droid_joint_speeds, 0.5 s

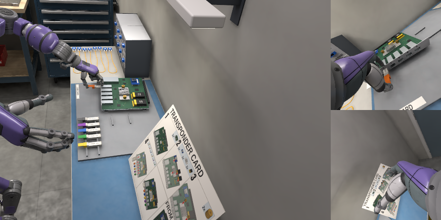R joints 38 75 41 139 -115 95 -42, 420 -356 414, 86 43 -26, 35 -89 -30, 96, tips 15 -12 123, 21 106 124, 4 106 125, -13 107 122. L joints 113 77 -106 113 46 -41 55, 520 323 48, 12 -1 -99, -99 6 -12, 34, tips 14 -18 125, 15 -90 124, 7 -43 70, -10 -40 63. Torso joints 440. Base. Camera 487 -845 815, 28 74 -61, 96 -27 11

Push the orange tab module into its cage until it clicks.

[0.00, -0.01, 0.01, 0.00, 0.00, 0.01, -0.01, 0.00, 0.000, 0.000, 0.000, 0.000, 0.000, 0.000, 0.000, 0.000, 0.000, 0.000, 0.000, 0.000, 0.00, 0.00, 0.00, 0.01, -0.01, 0.00, 0.01, 0.86, -0.005, 0.020, 0.030, -0.003, -0.011, 0.015, 0.000, 0.000, -0.008, 0.000, -0.002, -0.009, 0.000, 0.000, 0.000, 0.000]
